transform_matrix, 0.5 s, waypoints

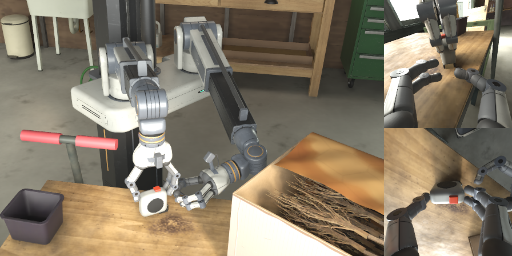R 525 -456 964, 0 0 -100, 31 95 0, 64, tips 0 -43 145, 12 39 147, -12 38 147. L 547 -398 923, -28 -94 -20, -92 32 -21, 24, tips 0 19 129, 12 -25 141, -12 -18 131. Camera 1199 -1005 1665, -61 61 -51, 70 71 2
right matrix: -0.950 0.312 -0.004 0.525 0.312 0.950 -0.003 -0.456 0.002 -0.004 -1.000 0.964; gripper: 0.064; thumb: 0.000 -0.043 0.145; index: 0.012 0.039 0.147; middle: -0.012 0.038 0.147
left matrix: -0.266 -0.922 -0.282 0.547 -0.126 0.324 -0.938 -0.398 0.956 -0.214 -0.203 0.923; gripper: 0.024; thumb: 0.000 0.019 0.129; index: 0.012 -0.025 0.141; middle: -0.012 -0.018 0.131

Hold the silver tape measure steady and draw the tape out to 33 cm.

right matrix: -0.950 0.312 -0.004 0.525 0.312 0.950 -0.004 -0.456 0.002 -0.005 -1.000 0.965; gripper: 0.050; thumb: 0.000 -0.024 0.143; index: 0.012 0.023 0.145; middle: -0.012 0.023 0.145
left matrix: -0.266 -0.922 -0.282 0.535 -0.126 0.323 -0.938 -0.427 0.956 -0.214 -0.202 0.917; gripper: 0.027; index: 0.012 -0.033 0.146
